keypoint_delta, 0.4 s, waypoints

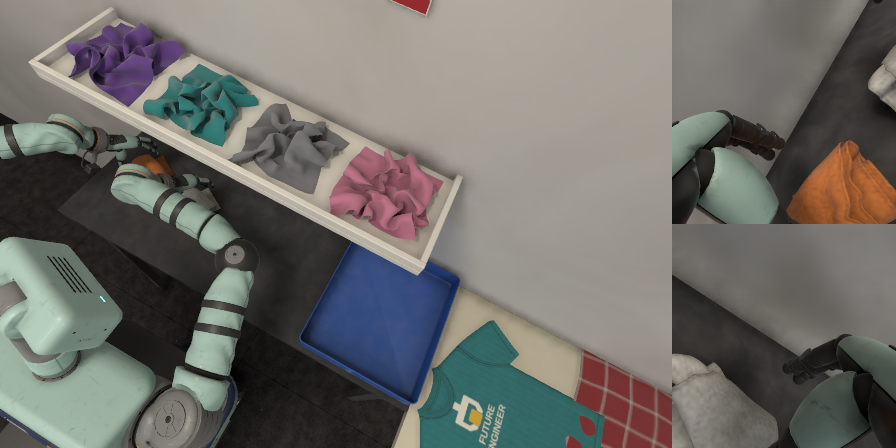R -291 881 512, 4 100 4, 76 -6 65, 81, tips 12 -11 103, 18 87 105, 3 89 105. L -453 877 615, 5 100 5, -76 7 -65, 81, tips 13 10 103, 18 -89 104, 3 -89 105. Base. Camera 1776, 10 89 45, 99 -12 0

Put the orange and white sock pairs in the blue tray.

R492545510501500504498501493t500500500i500502500m500500500 L507548513495499497500502492t500500500i500501500m500500500 B500500500
